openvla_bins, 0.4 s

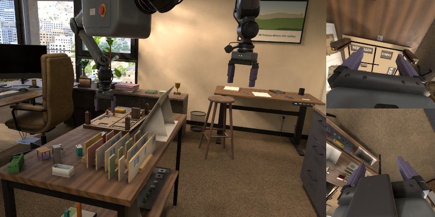R 324 -111 1058, -5 97 25, 63 23 -74, 94. L -348 7 1520, -5 97 25, -97 -11 22, 94. Base. Camera 544, 5 -97 -25

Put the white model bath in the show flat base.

128 128 128 128 128 128 255 82 144 66 128 126 128 254 128 128 128
